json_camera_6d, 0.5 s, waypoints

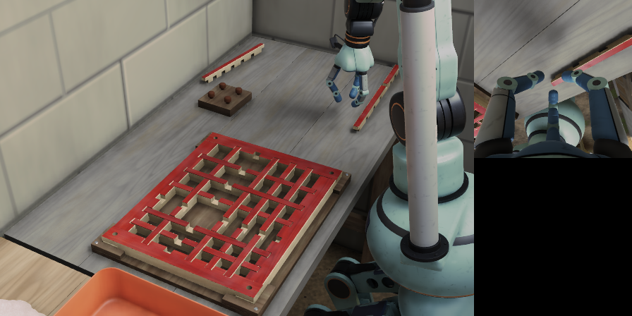R 285 -155 1614, -2 82 58, 100 4 -2, 34, tips 0 -25 147, 22 12 146, -21 13 147. Base. Camera 889, 0 -82 -58
{"arm": {"position": [0.285, -0.155, 1.614], "rotation": [0.039, -0.575, 0.817, 0.999, 0.042, -0.018], "gripper": 0.034, "thumb": [0.000, -0.025, 0.147], "index": [0.022, 0.012, 0.146], "middle": [-0.021, 0.013, 0.147]}, "base": [0.000, 0.000, 0.000]}

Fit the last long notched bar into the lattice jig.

{"arm": {"position": [0.392, -0.217, 1.720], "rotation": [0.441, -0.519, 0.732, 0.897, 0.258, -0.358], "gripper": 0.034, "thumb": [0.000, -0.025, 0.147], "index": [0.022, 0.012, 0.147], "middle": [-0.021, 0.013, 0.147]}, "base": [0.000, 0.000, 0.000]}
